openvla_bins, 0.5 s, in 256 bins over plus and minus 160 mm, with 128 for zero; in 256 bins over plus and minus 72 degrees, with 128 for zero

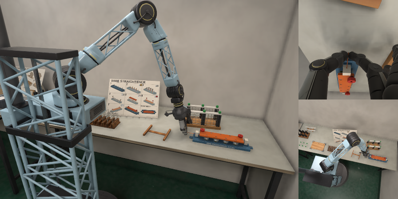R 235 203 1175, 28 92 27, 27 -35 90, 0, tips 0 -12 176, 30 112 167, 0 10 178, -30 111 168. Base. Camera 653, 2 -93 -36

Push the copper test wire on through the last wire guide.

123 129 129 128 128 128 0 128 128 128 128 126 130 128 128 128 128 128 128 128 128 128
